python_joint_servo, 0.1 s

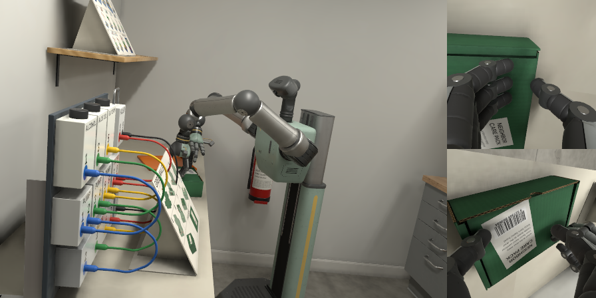R joints 121 57 -109 129 -47 17 83, 455 -90 963, 15 58 -80, -1 81 58, 71, tips 0 -46 144, 23 102 129, 0 43 147, -23 101 131. L joints 124 12 -117 93 -67 24 -12, 566 39 943, 15 0 -99, 99 -3 15, 20, tips 0 20 145, 23 -18 147, 0 -18 147, -23 -18 147. Torso joints 608. Base. Camera 912 1725 1451, -31 -93 -21, -95 29 13
right.servo_j([2.105, 1.001, -1.904, 2.259, -0.823, 0.292, 1.454])
right.gripper.move(0.071)
right.move_thumb(0.000, -0.046, 0.144)
right.move_index(0.023, 0.102, 0.129)
right.move_middle(0.000, 0.043, 0.147)
right.move_ring(-0.023, 0.101, 0.131)
left.servo_j([2.171, 0.205, -2.044, 1.624, -1.169, 0.426, -0.204])
left.gripper.move(0.020)
left.move_thumb(0.000, 0.020, 0.145)
left.move_index(0.023, -0.018, 0.147)
left.move_middle(0.000, -0.018, 0.147)
left.move_ring(-0.023, -0.018, 0.147)
torso.move(0.608)
base.move(0.000, 0.000, 0.000)

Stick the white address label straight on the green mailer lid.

right.servo_j([2.070, 1.003, -1.911, 2.256, -0.783, 0.274, 1.439])
right.gripper.move(0.074)
right.move_thumb(0.000, -0.049, 0.146)
right.move_ring(-0.023, 0.103, 0.129)
left.servo_j([2.155, 0.200, -2.052, 1.627, -1.159, 0.408, -0.199])
left.gripper.move(0.026)
left.move_thumb(0.000, 0.020, 0.146)
left.move_index(0.023, -0.022, 0.148)
left.move_middle(0.000, -0.023, 0.149)
left.move_ring(-0.023, -0.028, 0.149)
torso.move(0.606)
